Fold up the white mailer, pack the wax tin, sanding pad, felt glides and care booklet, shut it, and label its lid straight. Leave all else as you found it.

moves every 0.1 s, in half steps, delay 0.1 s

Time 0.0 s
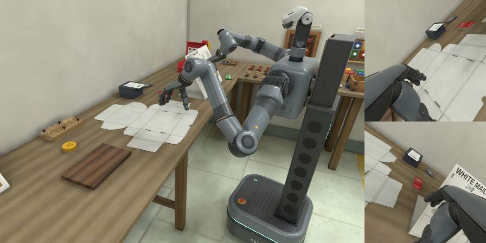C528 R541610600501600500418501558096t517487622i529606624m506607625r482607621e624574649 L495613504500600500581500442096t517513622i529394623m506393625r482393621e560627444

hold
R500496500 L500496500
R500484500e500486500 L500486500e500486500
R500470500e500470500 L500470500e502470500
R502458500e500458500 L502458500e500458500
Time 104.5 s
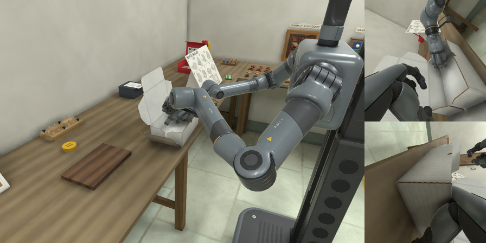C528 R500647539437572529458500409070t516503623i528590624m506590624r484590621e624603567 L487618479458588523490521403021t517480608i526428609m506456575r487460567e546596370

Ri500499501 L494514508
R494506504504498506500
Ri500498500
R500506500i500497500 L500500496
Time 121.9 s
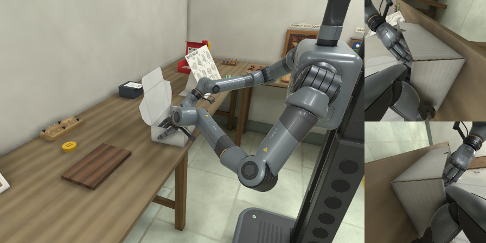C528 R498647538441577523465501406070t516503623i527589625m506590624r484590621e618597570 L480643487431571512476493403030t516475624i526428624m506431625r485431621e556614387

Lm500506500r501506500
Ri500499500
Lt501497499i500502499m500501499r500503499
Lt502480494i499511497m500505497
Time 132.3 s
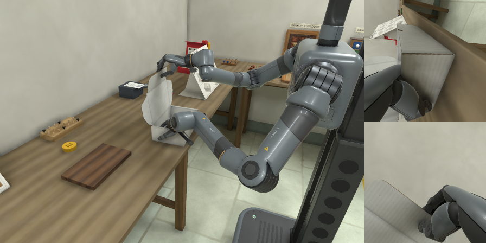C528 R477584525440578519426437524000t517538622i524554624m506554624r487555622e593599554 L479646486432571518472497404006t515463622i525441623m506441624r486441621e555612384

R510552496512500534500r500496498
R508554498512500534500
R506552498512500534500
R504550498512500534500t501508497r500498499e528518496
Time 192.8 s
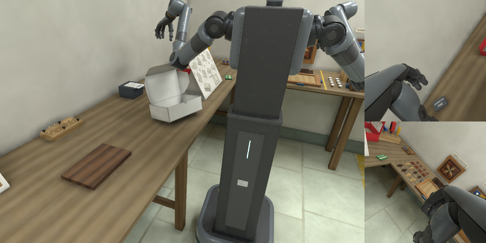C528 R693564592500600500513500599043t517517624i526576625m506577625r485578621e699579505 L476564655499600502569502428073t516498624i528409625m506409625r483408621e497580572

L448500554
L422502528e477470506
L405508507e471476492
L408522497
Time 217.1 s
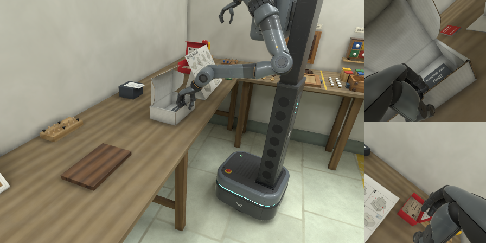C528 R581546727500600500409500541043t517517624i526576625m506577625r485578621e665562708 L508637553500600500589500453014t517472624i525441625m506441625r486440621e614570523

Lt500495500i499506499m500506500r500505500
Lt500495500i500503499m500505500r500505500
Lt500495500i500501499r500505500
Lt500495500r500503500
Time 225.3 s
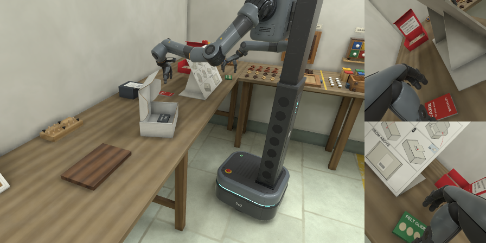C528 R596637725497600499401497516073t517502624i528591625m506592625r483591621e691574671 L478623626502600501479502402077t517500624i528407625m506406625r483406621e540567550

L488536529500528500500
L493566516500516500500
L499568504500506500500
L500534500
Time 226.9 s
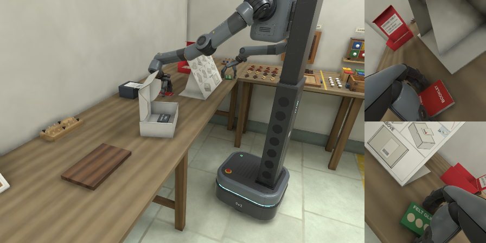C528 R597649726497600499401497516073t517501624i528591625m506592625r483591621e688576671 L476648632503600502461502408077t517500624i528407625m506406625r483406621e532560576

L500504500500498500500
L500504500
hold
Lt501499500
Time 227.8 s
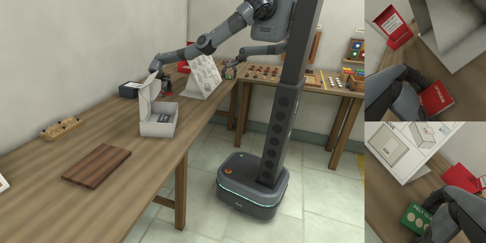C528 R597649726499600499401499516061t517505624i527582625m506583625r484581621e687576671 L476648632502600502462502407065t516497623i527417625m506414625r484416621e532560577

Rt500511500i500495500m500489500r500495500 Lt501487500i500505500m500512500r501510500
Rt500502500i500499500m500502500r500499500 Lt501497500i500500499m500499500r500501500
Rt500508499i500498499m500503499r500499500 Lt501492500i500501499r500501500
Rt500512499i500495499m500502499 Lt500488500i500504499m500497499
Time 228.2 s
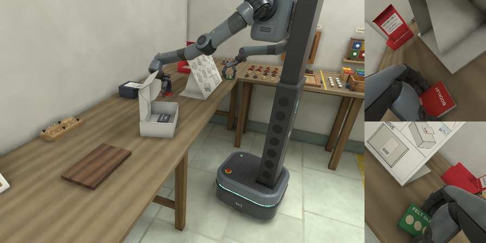C528 R597649726499600499401499516051t517508624i526576625m506576625r485575621e687576672 L476648632502600502462502408055t517494623i526424625m506423625r485424621e532560577

R500506500t500510500i500495499 Lm500500499
R500504500i500494499m500497500 L502504500t500489500i500505500m500503500r500501499
R500498500t500508500 L502498500t500490500i500504500m500502500
R500490500t500507500i500495500 L502492500t501492500
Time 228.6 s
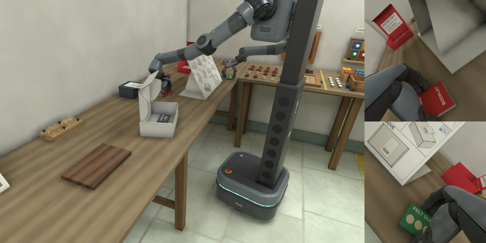C528 R597649726499600499401499516051t517510624i526577625m506578624r485576621e687576672 L476648632502600501462502407055t516494623i526423624m506421624r485423621e532560577

R500488500i500496500m500499500 L502488500r500501500
R502492500t500506500 Lt501494500i500504500
Li500503500m500501500
Rr500499499 Lt500495500i500504500
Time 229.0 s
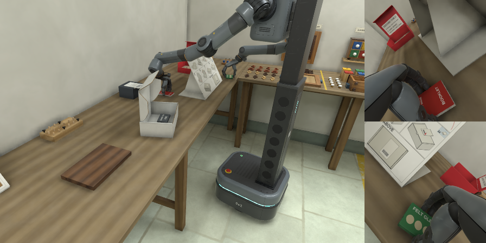C528 R597647726499600499401500516051t517509624i526576625m506577624r485576621e688576672 L476646632502600501462502407054t516492623i526423625m506421624r485424621e533562574

Ri500497500
Rt501506500 Lt500495500i500504500m500502500
Lm500503500
R500500498 L500500498i500503500
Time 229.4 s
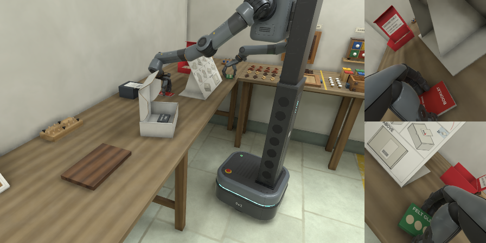C528 R597647726499600499401500516051t517509624i526577625m506577624r485576621e688575672 L476646632503600502462502407047t516487623i526427625m506422624r485424621e533562574

R498500498r500500501 Lt500498500
Rt500505500
hold
Rr500499499 L500500498
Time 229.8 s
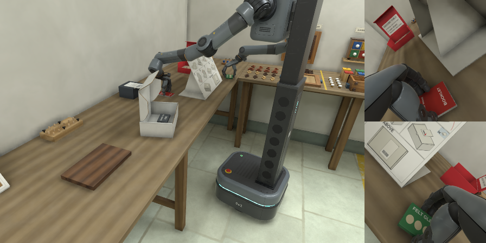C528 R597647726499600499401500516051t517509624i526577625m506577624r485576621e688576671 L476646632503600502462502407043t517485624i526428625m506424624r485424621e533561574

hold
Lt500502500i500496500m500497500r500497500
L500500500t500508500i501487500m500490500r499490501
Lt500512500i502482500m500486500r499486500
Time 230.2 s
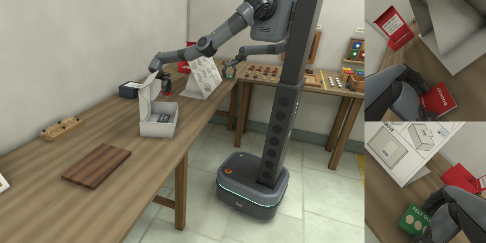C528 R597647726499600499401500516051t517509624i526577625m506577624r485576621e688576671 L476646632503600501462502407043t517485623i526428625m506424624r485423621e533562574

Lt500512500i501485500m500488500
Lt500507500
hold
Lr500499500
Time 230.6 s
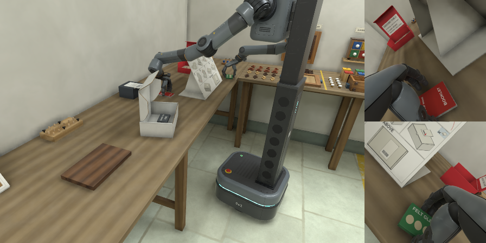C528 R597647726499600499401500516051t517509624i526577625m506577624r485576621e688576671 L476646632503600502462502407071t517497624i527410625m506410624r484410621e533562574

hold
hold
L500498500
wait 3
L500498500
hold
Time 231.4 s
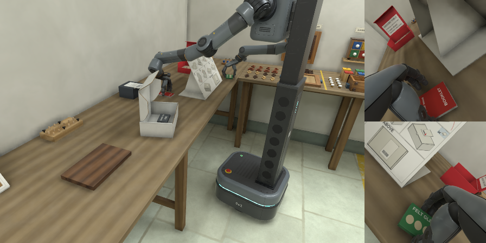C528 R597647726499600499401500516051t517509624i526577625m506577624r485576621e688576671 L476646632503600502462502407072t516498624i528410625m506409624r483409621e533562574

hold
L500506498
L500510498
L502512500
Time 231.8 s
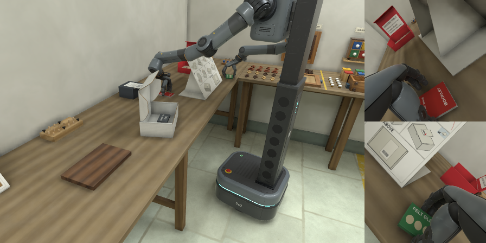C528 R597647726499600499401500516051t517509624i526577625m506577624r485576621e688576671 L476646632503600501462502407072t516498624i528410625m506409624r483409621e533561574

L502512502
L500508502
Lt500499500
Lt500498500
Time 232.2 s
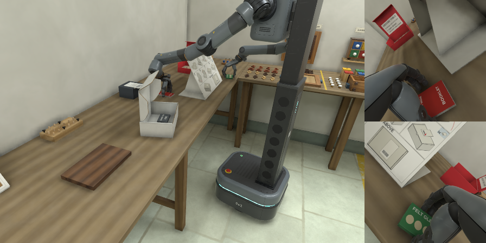C528 R597647726499600499401500516051t517509624i526577625m506577624r485576621e688576671 L476648632503600501462502407073t517499623i528410625m506409624r483409621e533560577

hold
Lt499497500
Rt499505500r500500501
Lt499495500i500502499m500503500r500503500
Lt500490500i499507499m500509500r501509500
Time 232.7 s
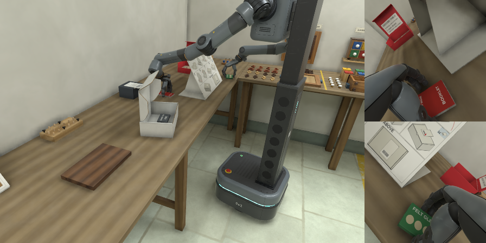C528 R597647726499600499401499516051t517509624i526577625m506577624r485576621e688576671 L476648632502600501462502407073t517499623i528410625m506409624r483409621e533560577

Lt500486500i499512500m500512500r501512500
Lt500486500i499513500m500512500r501512500
Lt500487500i499513500m500512500r501512500
Lt500499500i500500501m500499500r500501500
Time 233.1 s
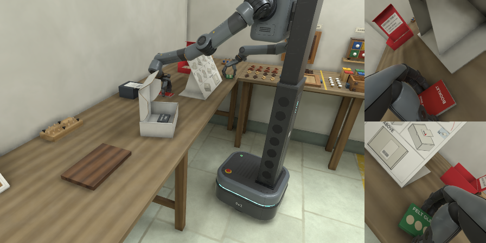C528 R597647726499600499401499516051t516509624i526577625m506577624r485577622e688576671 L476648632502600501462502407055t517492623i526422625m506421624r485421621e533560577

Lt500494500i500499500m500499500r500501500
Lt500489500i500501500m500499500r500501500
Lt500487500i500504499r500501500
Rt501505500r500498499 Li500505499m500503499
hold
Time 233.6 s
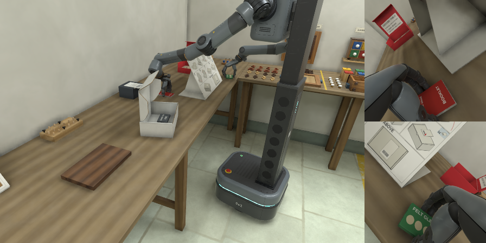C528 R597647726499600499401499516051t516509624i526577625m506577624r485577622e688576671 L476648632502600501462502407055t517492623i526422625m506420625r485422621e533560577

hold
hold
Rr499500500
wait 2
L502504500
L502500500
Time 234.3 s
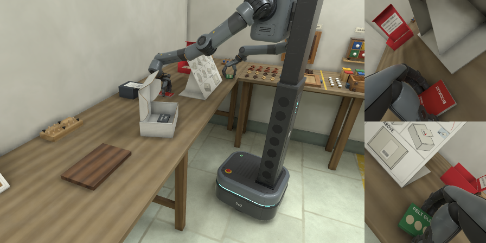C528 R597647726499600499401499516052t517509624i526577625m506577624r485576621e688576671 L476648632502600501462502407054t517492624i526422624m506421624r485422621e533560577

L502494500
L502490500
hold
hold
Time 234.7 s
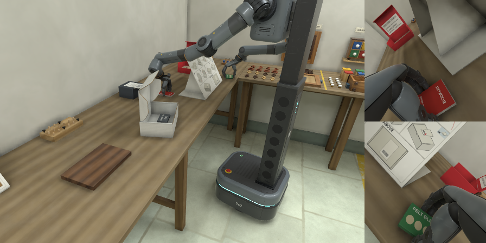C528 R597647726499600499401500516052t517509624i526577625m506577624r485576621e688576671 L476647632502600501462502407053t516491624i526422624m506420624r485422621e533562574

hold
hold
L498498500t501491500m500503500
L500494500t501492500i500504500
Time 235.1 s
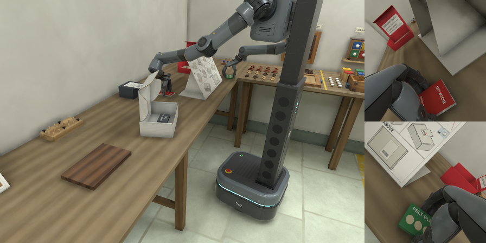C528 R597647726499600499401500516052t517509624i526577625m506577624r485576621e688576671 L476647632503600502462502407053t516490624i526422624m506420624r485422621e533562574

L500492500
L500492498t501493500r500501500
L500488500t501494500m500503500
L500488500i500504500
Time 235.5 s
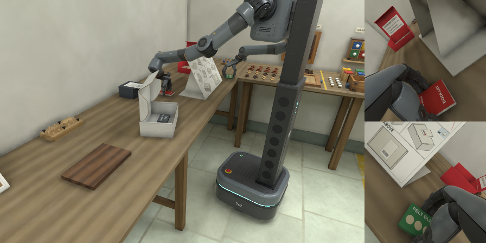C528 R597647726499600499401500516052t517509624i526577625m506577624r485576621e688576671 L476645632503600501462502407054t517491624i526421625m506420625r485423621e533562573

L500492500m500502500r500501500
Li500503500
hold
Lr500501500
R500496500t502506500 L500496500
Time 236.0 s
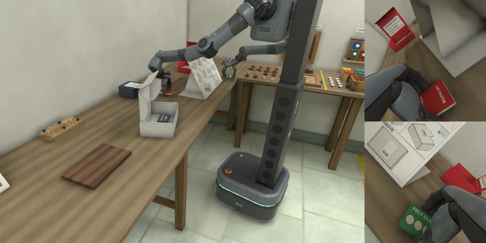C528 R597647726499600499401500516052t517509624i526577625m506577624r485576621e688576671 L476644632503600501462502407054t517491624i526421625m506420625r485424621e534562571

R502480500500502500500 L500480498500498500500
R504460499500504500500 L501462494500496500500r500501500
R509448496500510500500t500505500 L500448484500486500500
R513442495500518500500 L502444471500474500500
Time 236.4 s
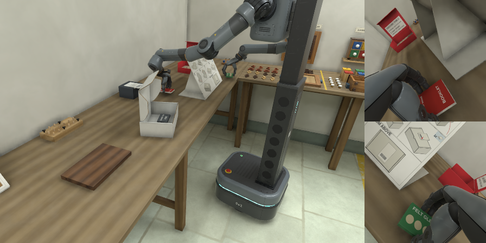C528 R597643726499600499402500518051t518509624i526577625m506577624r485576621e689575671 L476639631503600501464502407054t517491624i526421625m506420625r485424621e534564567

R515442495500522500500 L503448460502466500500
R513446495500522500500e505504460 L503456458502464500500
R514448497500522500500 L503462458500464500500
R514450497500522500500 L503464460500464500500
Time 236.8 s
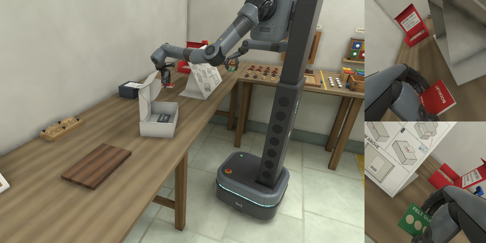C528 R600631725499600499405499532051t517509624i526577625m506577624r485576621e692575664 L477628624502600502486502401054t517491624i526421625m506420625r485425621e541568550

R514450499500522500500 L501464461500462500500
R516454496500520500500 L502468463500464500500
R510472498500512500500 L503480477500478500500
hold
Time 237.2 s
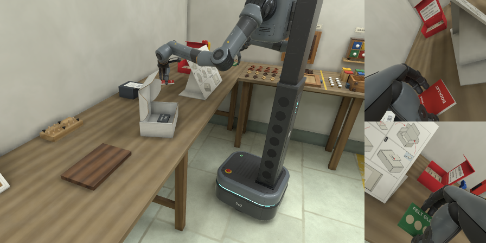C528 R603620724498600499412499547051t517509624i526577625m506577624r485576621e693575657 L477621615501600502514502401054t517491624i526421625m506420625r485425621e550570539

R498500500
L498502502
hold
hold
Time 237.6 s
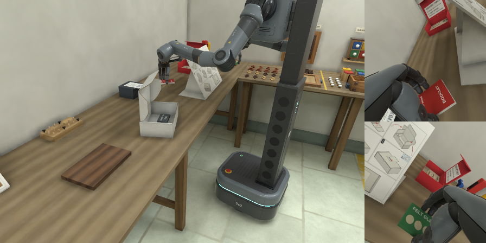C528 R604619724499600499413499549051t517509624i526577625m506577624r485576621e693575656 L477620614501600502517502401054t517491624i526421625m506420625r485425621e551570538

hold
R500500498
hold
hold
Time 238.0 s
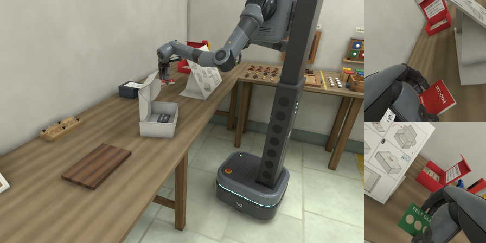C528 R604619724499600499413499549051t517509624i526577625m506577624r485576621e693575656 L477620614501600502517502401054t517491624i526421625m506420625r485425621e551570538

hold
Rt499505500
B494500500
B483500500
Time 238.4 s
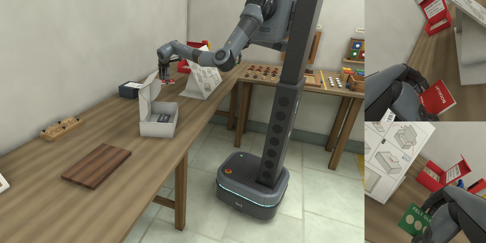C528 R604619724499600499413499549051t517509624i526577625m506577624r485576621e693575656 L477620614501600502517502401054t517491624i526421625m506420625r485425621e551570538

B470500500
B459500500
B450500500
B443500500
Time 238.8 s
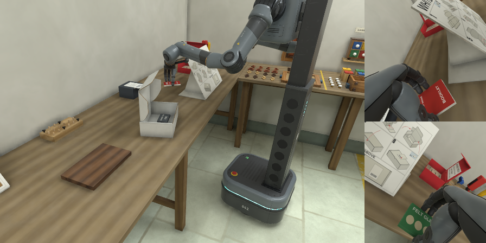C528 R615619716499600499413500549051t516509624i526577625m506577624r485576621e703575650 L489620606501600502517502401054t517491624i526421625m506420625r485425621e560570531

B439500500
B437500500
B437500500
B439500500
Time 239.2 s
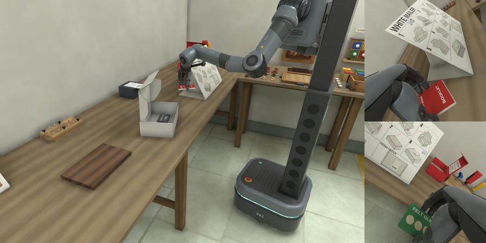C528 R635619702499600499413499549051t516509624i526577625m506577624r485576621e724575634 L508620592501600502517502401054t517491624i526421625m506420625r485425621e581570516

B444500499
B452500499
B462500500
Rt501506500 B473500500
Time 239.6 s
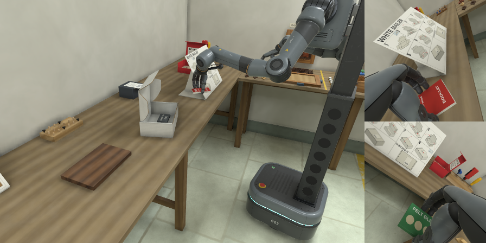C528 R655618687498600499413499549051t516509624i526577625m506577624r485576621e744575620 L529619577501600503517502401054t517491624i526421625m506420625r485425621e601570501

B486500500
hold
hold
hold
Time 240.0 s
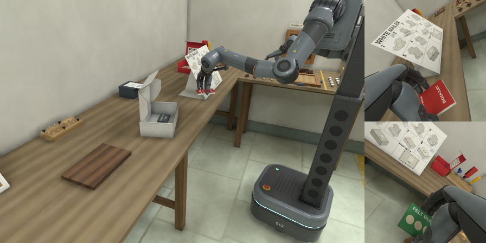C528 R661618683498600499413499549051t516509624i526577625m506577624r485576621e750575615 L535620573501600502517502401054t517491624i526421625m506420625r485425621e608570497

Lt499494499r500501500
hold
hold
hold
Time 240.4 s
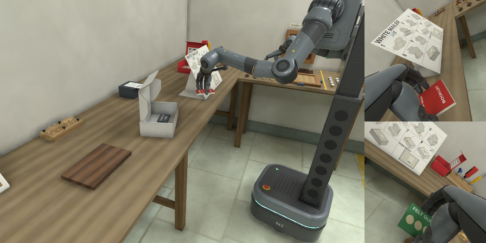C528 R661618683498600499413499549051t517509624i526577625m506577624r485576621e750575616 L535620574501600502517502401054t516491623i526421625m506420625r485424621e607570497

hold
hold
Lt501494500
R494498493 L504498499500498500500
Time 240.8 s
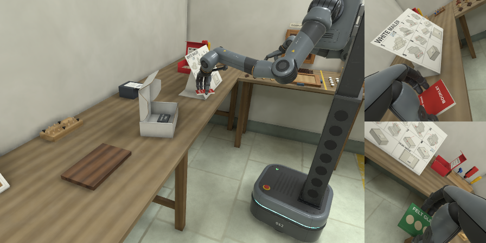C528 R661619683499600499413499549051t517509624i526577625m506577624r485576621e750575615 L534620574501600502517502401054t516491623i526421625m506420625r485424621e607570497

R481498482500502500500 L508498500500494500500
R464498469500504500500 L514498499500490500500
R446498453500506500500 L522496497500484500500
R435498441500506500500 L526496498500480500500
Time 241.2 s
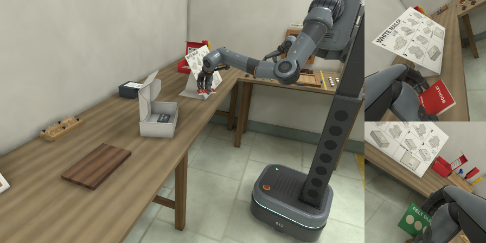C528 R657618680499600499414499550051t517509624i526577625m506577624r485576621e748577614 L536620574501600502521502402054t516491623i526421625m506420625r485425621e609571496

R428496436500506502500 L528494498498478500500
R426496435500508502500e462516488 L530494497498478500500
R426496435500508500500e471512509 L533496499500478500500
R428496434500506500500e471512519 L531496499498478500500
